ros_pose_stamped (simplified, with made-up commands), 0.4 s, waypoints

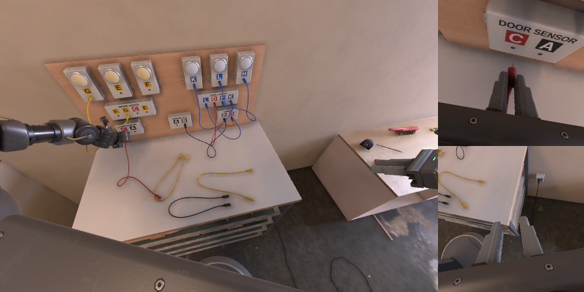R 486 -389 333, 44 48 -76, 74 -67 1, 25. L 580 607 119, 59 27 -76, 42 -91 0, 11. Base. Head 12 50. Camera 125 16 744, 63 14 -77, 21 -98 0
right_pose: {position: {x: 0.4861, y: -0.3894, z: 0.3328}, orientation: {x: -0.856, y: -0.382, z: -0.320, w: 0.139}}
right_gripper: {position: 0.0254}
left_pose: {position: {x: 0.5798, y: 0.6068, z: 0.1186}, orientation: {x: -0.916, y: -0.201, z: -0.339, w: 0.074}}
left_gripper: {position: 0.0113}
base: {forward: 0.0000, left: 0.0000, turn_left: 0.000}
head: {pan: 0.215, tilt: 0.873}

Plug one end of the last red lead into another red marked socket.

right_pose: {position: {x: 0.4863, y: -0.3893, z: 0.3327}, orientation: {x: -0.856, y: -0.382, z: -0.320, w: 0.139}}
left_pose: {position: {x: 0.5878, y: 0.6150, z: 0.1203}, orientation: {x: -0.918, y: -0.202, z: -0.333, w: 0.072}}
left_gripper: {position: 0.0004}
base: {forward: -0.0001, left: 0.0000, turn_left: 0.000}
